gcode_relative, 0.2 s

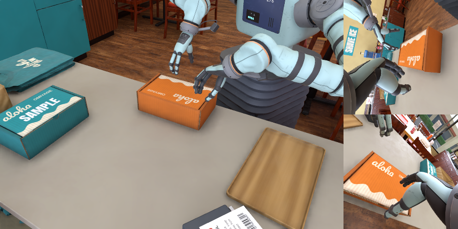R 445 -16 953, -15 -4 -99, 96 22 -15, 76, tips 12 -5 105, 18 83 105, 4 83 105. L 513 183 965, 42 -9 -90, 4 100 -8, 28, tips 13 -19 104, 18 -60 105, 3 -60 106. Base. Camera 948 670 1373, -44 -67 -60, -84 54 1

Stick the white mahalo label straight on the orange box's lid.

T1 G91 G1 X0.4 Y0.4 Z-0.2
T2 G91 G1 X0.4 Y0.4 Z-0.3 A0.0 B0.0 C0.0 S29.1
M100 (base) -0.2 32.3 -4.1
